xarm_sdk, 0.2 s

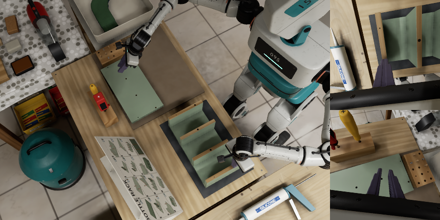R 582 -524 129, 40 -30 -87, -60 -80 0, 20. L 518 181 136, 0 1 -100, -22 -98 -1, 0. Base. Camera 937 314 1628, -22 -32 -92, -75 66 -5
right.set_servo_cartesian([582.1, -524.0, 129.4, -179.8, -29.7, -37.1])
right.set_gripper_position(135)
left.set_servo_cartesian([518.5, 180.9, 135.9, -179.7, 0.0, -12.4])
left.set_gripper_position(0)
base.move(0.0, 0.0, 0.0)

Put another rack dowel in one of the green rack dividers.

right.set_servo_cartesian([587.0, -586.7, 118.3, -180.0, -30.2, -45.0])
left.set_servo_cartesian([518.1, 181.0, 133.8, -179.9, 0.1, -12.4])
base.move(0.1, 0.0, 0.0)
